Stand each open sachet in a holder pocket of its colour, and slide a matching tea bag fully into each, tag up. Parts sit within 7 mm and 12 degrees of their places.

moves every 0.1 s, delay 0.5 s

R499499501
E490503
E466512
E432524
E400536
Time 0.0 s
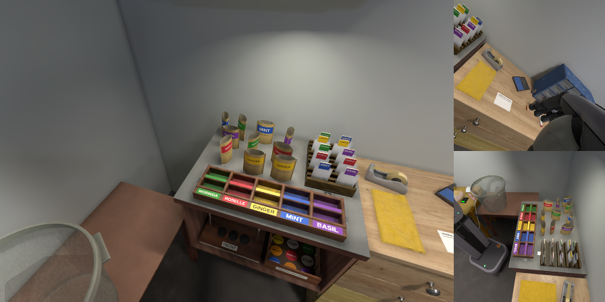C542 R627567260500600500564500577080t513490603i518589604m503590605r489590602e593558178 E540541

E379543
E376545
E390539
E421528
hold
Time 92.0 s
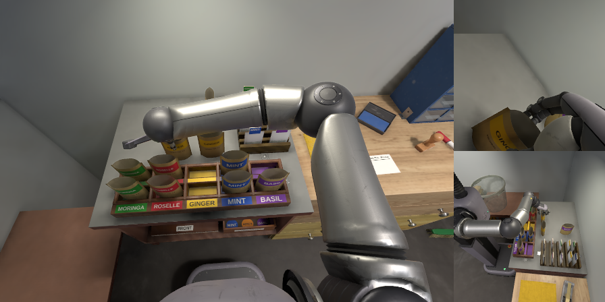C557 R459622337500600500486500599038t513514605i520565606m505563606r492534555e537562307 E496557

R499471499t500506499i499498499m500497499e502488498
R499452500t501509499m500496499r500500498e503479496
R500437499t502509499i499498499m500496499e503473494
R500425499r500500497e502468492
R502422495t501507499i500496499e503466490
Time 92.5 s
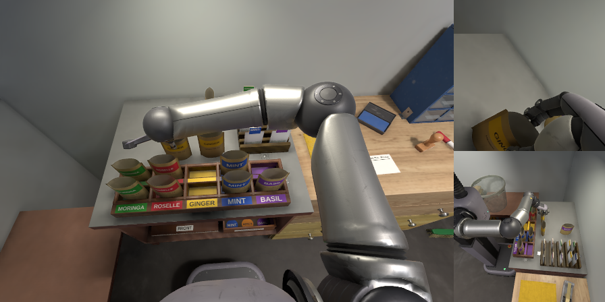C557 R459622337500600500486500599029t512515605i521557606m505558606r492534555e537562307 E496557

R514438476500502499500m500496499r500500498e514470489
R528461455500503500500e527476489
R540482438499504500500e537484489
R545496433499505500500r500501499e539489489
R542511436499505499500e533495491
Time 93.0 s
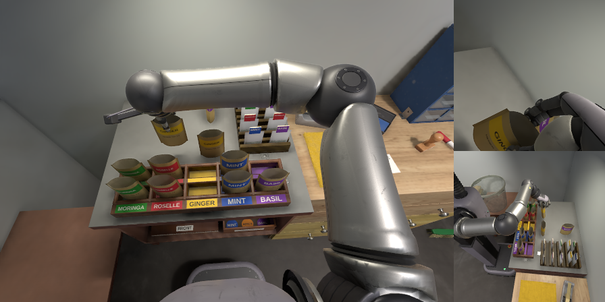C557 R459599337500600500486500599028t513517605i520557606m505557606r492534553e539553305 E496557

R536526445499504499500e525503495
R523544463e513513502
R511556482e502521508
R503554494e496522510
R499543498e494519509
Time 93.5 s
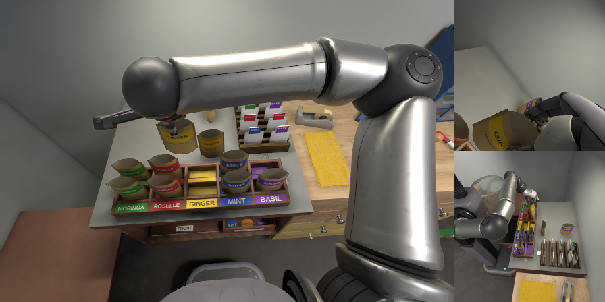C557 R472586317499600499491501600028t513516605i520557605m505557606r492535551e549543300 E496557

R499525499
R499512499
hold
hold
hold
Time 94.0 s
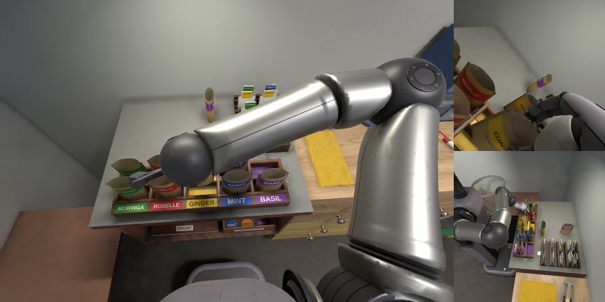C557 R480604305500600499494501600028t513516605i520557605m505557606r492535551e555548301 E496557

R500504498499499500500
R500510497499498500500
R500521498499498500500
R500528499
R500527500
R499519500
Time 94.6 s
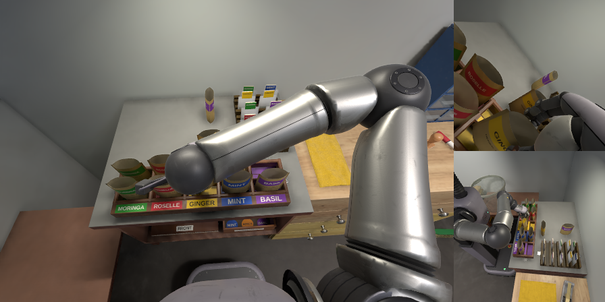C557 R480609305500600498493502600028t513516605i520557605m505557606r492535551e554551302 E496557

R499510499
hold
hold
hold
Rt500505499i499498500m500497499
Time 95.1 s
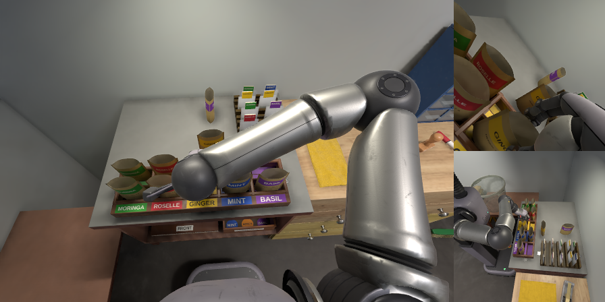C557 R480618304500600497492503600028t513516605i520557605m505557606r492535551e553555303 E496557

Rt500502500i500499500m500499500
Rt500499500i500501500m500501500
Rt500498500i500502500m500502500
Rt500497500i500504500m500504500
Rt500496500i500505500m500505500
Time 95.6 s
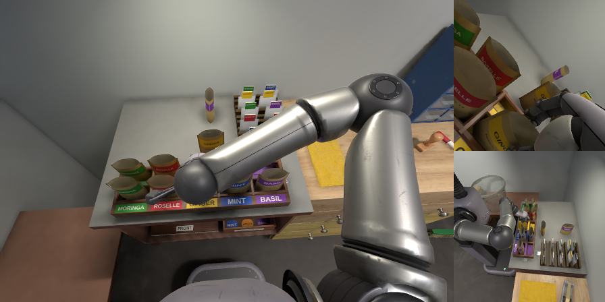C557 R480620304500600497491503600028t513516605i520557605m505557606r492535551e553556304 E496557

Rt500490500i500512500m500513500r500499502
Rt500494500r500499503
Rm500508499r500499504
Rm500502499
hold
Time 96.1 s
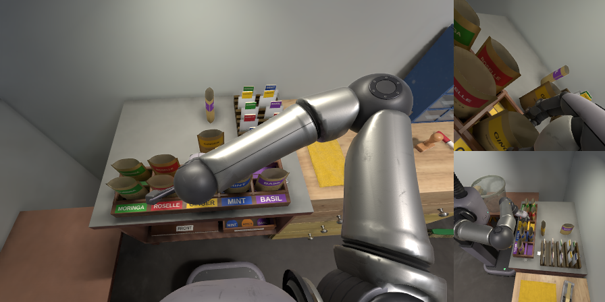C557 R480620304500600497491503600032t513514605i520559606m506559606r492535551e553556304 E496557

R499499500r500500501
R499497500e501501500
R499487500e505497499
R500476503e508491496
R503470518500499500500e517489493
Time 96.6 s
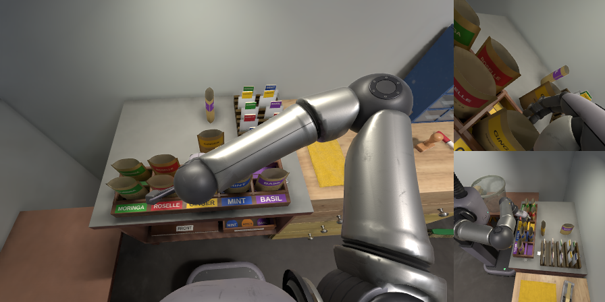C557 R480620304500600497491503600051t513507605i520571606m506571605r492534555e553556304 E496557

R506471538501497500500t500501500e523490490
R509481559501496500500e526498491
R511490571502496500500e523505493
R511501573502496500500e516511497
R510508566502496500500e508513500
R507516546
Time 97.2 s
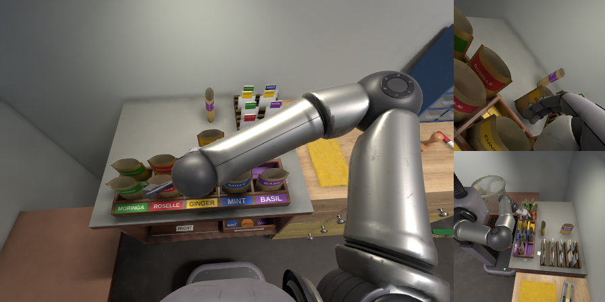C557 R481614306500600497491503600051t513507605i520571606m506571605r492534555e555554303 E496557

R504520526
R501516510
R499509502
hold
hold
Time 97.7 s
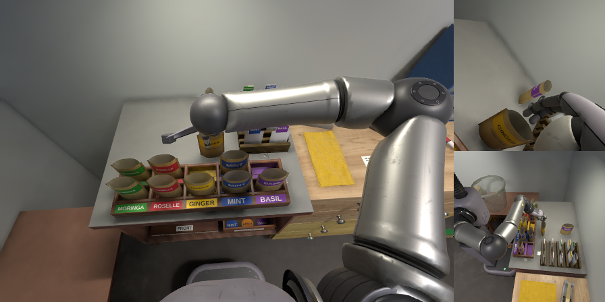C557 R485610333500600499485501599051t513508605i520571606m506571605r492534555e563555300 E496557

hold
hold
hold
R499513499t500504500i500496500m500495500
R499524499
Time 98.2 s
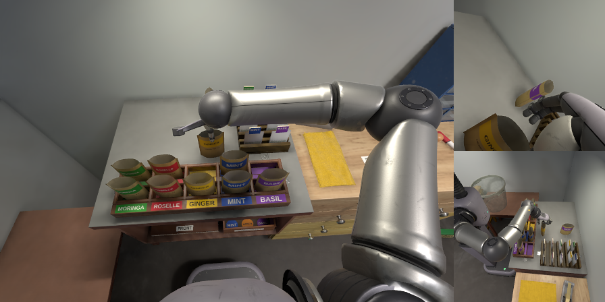C557 R486616340500600500484500599051t513508605i520571606m506571605r492534555e563559301 E496557

R499523499500501500500m500495500
Rt500504500i500495500m500495500
Rt500504500i500494500m500495500
R499499499m500495500
Rt500504500i500493500m500495500
Rt500505500i500493500m500495500
Rt500505500i500493500m500495500
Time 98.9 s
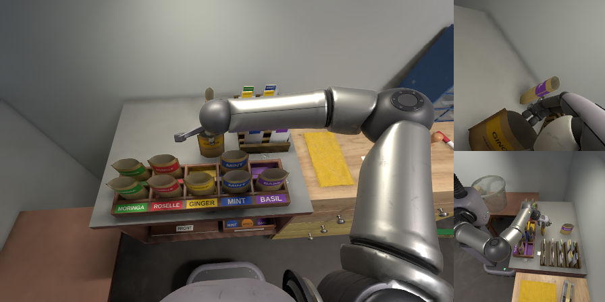C557 R486622340500600500484500599043t513511605i520568606m506567605r492534555e563561301 E496557

R499497499t500501500i499493500m500495500
R499487499t500504499i499497499m500499499e501498499
R499472499t500508498i499497498m500499499r500500498
R500453500
R500437500i500497499r500500497
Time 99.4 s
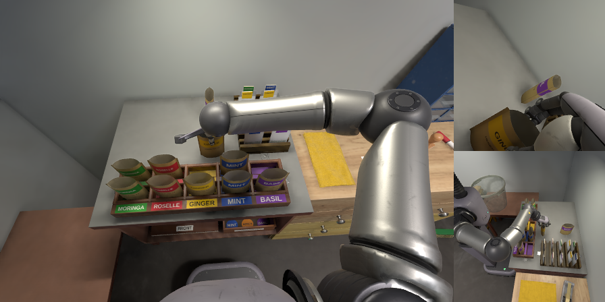C557 R486622340500600500485500599030t513516605i520559606m506559605r492534555e562561302 E496557

R500426499t501506499e503468490
R498423494e500469490
R491439474502503500500m499497499r500501498e495472492
R484462452504505500500e489474494
R480494439505507500500e484481498
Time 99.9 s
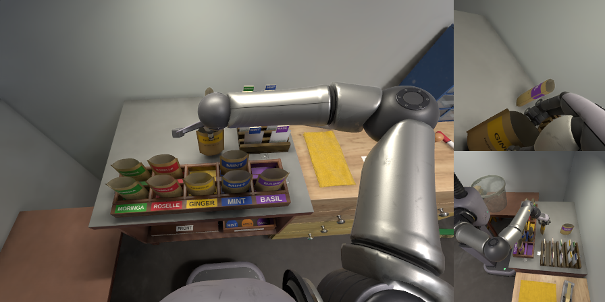C557 R486615340500600500485500599028t512517604i520557605m506558605r492534554e563558301 E496557

R481518442504506500500e480491503
R488542461503504500500e482506509
R494554481501502500500e487517512
R498553494e492521512
R499542498
